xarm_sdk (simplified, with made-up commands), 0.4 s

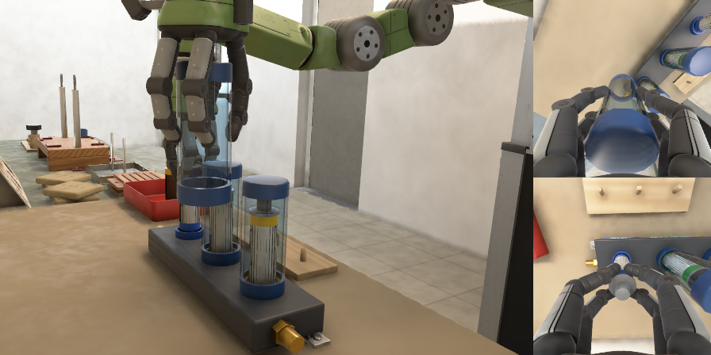R 577 -43 147, 0 0 -100, -34 94 0, 3, tips 20 -9 145, 18 11 145, -18 10 144, -18 -11 145. L 577 222 245, 0 0 -100, -55 -83 0, 36, tips 18 26 145, 18 -26 145, -18 -26 145, -18 27 145. Base. Camera 617 707 300, -21 -95 -21, -98 21 3
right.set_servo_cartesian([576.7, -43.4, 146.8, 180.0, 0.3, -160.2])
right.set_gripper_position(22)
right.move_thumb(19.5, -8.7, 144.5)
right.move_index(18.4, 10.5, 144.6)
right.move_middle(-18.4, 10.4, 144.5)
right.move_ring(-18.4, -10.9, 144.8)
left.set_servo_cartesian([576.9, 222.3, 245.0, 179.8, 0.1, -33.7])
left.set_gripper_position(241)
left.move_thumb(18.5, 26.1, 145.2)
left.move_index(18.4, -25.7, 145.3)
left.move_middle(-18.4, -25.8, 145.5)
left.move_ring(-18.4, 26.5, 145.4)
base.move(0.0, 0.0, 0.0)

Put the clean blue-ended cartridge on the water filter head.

right.set_servo_cartesian([573.7, -45.3, 117.1, 180.0, -0.2, -160.3])
right.set_gripper_position(0)
right.move_thumb(17.5, 8.3, 135.5)
right.move_index(19.4, -17.4, 128.7)
right.move_middle(-17.4, -16.6, 129.5)
right.move_ring(-17.4, 17.0, 129.7)
left.set_servo_cartesian([577.9, 222.2, 245.0, 179.8, 0.2, -33.7])
left.set_gripper_position(143)
left.move_thumb(17.5, -12.0, 126.2)
left.move_index(23.4, 28.3, 105.3)
left.move_middle(-13.4, 27.2, 108.5)
left.move_ring(-13.4, -27.5, 106.4)
